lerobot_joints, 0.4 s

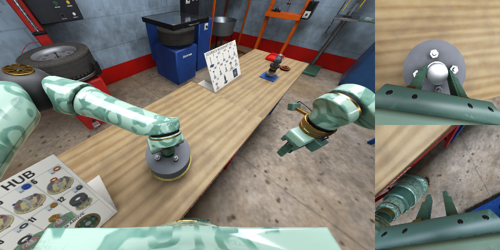R joints 102 80 -105 129 -125 100 -3, 344 -346 189, 0 0 -100, 36 -93 0, 27. L joints 97 21 -110 124 -151 105 99, 388 83 150, 36 14 -92, 40 -92 2, 49. Torso joints 372. Base. Head 0 50. Camera 132 -1 584, 64 0 -77, 0 -100 0
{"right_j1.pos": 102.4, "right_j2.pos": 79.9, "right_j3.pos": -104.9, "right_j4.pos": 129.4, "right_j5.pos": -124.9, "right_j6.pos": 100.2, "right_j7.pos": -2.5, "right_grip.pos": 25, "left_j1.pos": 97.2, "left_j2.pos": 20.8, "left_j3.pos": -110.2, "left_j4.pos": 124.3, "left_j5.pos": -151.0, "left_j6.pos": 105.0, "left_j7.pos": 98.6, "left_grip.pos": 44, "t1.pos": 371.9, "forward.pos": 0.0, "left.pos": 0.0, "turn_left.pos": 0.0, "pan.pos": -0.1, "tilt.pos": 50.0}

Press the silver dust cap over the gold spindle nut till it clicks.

{"right_j1.pos": 102.4, "right_j2.pos": 79.9, "right_j3.pos": -104.9, "right_j4.pos": 129.4, "right_j5.pos": -124.9, "right_j6.pos": 100.2, "right_j7.pos": -2.5, "right_grip.pos": 25, "left_j1.pos": 97.0, "left_j2.pos": 20.8, "left_j3.pos": -110.1, "left_j4.pos": 124.0, "left_j5.pos": -150.9, "left_j6.pos": 104.8, "left_j7.pos": 98.4, "left_grip.pos": 35, "t1.pos": 372.0, "forward.pos": 0.1, "left.pos": 0.0, "turn_left.pos": 0.0, "pan.pos": -0.1, "tilt.pos": 50.0}
